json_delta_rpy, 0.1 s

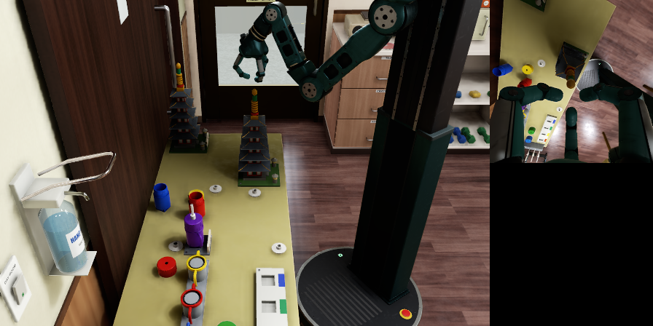R 261 -400 1140, -3 -1 -100, -76 65 2, 29, tips 0 -23 136, 20 11 136, -20 11 136. Base. Camera 1076 825 1808, -44 -69 -57, -84 54 -1

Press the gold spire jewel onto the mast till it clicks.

{"arm": {"position": {"x": -0.1, "y": -0.1, "z": 0.8}}}
